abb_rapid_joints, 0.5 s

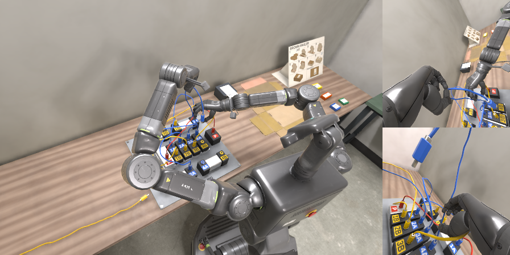R joints 102 21 -101 97 66 -23 48, 503 132 1025, 9 44 -89, 58 71 41, 28, tips 15 24 125, 24 67 126, 6 67 125, -12 78 121, -29 54 98. L joints -36 122 74 96 124 -60 -5, 473 210 1268, 21 -21 -96, -68 68 -29, 0, tips 17 -38 107, 19 -52 108, 7 -45 63, -10 -43 56, -22 -42 51. Torso joints 273. Base. Camera -169 534 1863, 57 -31 -76, -37 -92 10
T_ROB_R: MoveAbsJ [102.4,21.2,-100.9,97.3,66.2,-23.0,47.7], vmax, fine, tool0;
T_ROB_R: g_MoveTo 28.1;
T_ROB_R: Set_thumb [14.9,24.0,124.7];
T_ROB_R: Set_index [23.6,67.2,125.6];
T_ROB_R: Set_middle [6.2,67.2,124.9];
T_ROB_R: Set_ring [-12.3,78.4,120.6];
T_ROB_R: Set_little [-29.1,53.5,97.6];
T_ROB_L: MoveAbsJ [-36.1,122.0,73.6,96.1,123.7,-60.1,-4.5], vmax, fine, tool0;
T_ROB_L: g_MoveTo 0.0;
T_ROB_L: Set_thumb [17.0,-38.2,106.6];
T_ROB_L: Set_index [19.0,-52.3,108.1];
T_ROB_L: Set_middle [6.6,-44.9,62.6];
T_ROB_L: Set_ring [-10.4,-42.5,56.0];
T_ROB_L: Set_little [-21.8,-41.6,51.2];
Set_torso [273.4];
Set_base [0.0,0.0,0.0];

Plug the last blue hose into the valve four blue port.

T_ROB_R: MoveAbsJ [99.2,22.3,-97.7,98.5,55.6,-23.4,54.9], vmax, fine, tool0;
T_ROB_R: g_MoveTo 29.5;
T_ROB_R: Set_thumb [15.4,22.2,124.8];
T_ROB_R: Set_index [23.6,66.9,124.8];
T_ROB_R: Set_middle [6.2,67.1,124.9];
T_ROB_R: Set_ring [-12.3,80.6,121.2];
T_ROB_R: Set_little [-36.4,52.7,99.7];
T_ROB_L: MoveAbsJ [-36.5,121.7,73.6,95.9,123.7,-60.0,-5.1], vmax, fine, tool0;
T_ROB_L: g_MoveTo 0.4;
T_ROB_L: Set_thumb [18.2,-46.7,101.7];
T_ROB_L: Set_index [20.4,-44.3,103.2];
T_ROB_L: Set_middle [6.6,-44.1,63.2];
T_ROB_L: Set_ring [-10.6,-42.2,56.1];
T_ROB_L: Set_little [-21.1,-40.8,51.8];
Set_torso [274.6];
Set_base [0.0,-0.2,-0.1];
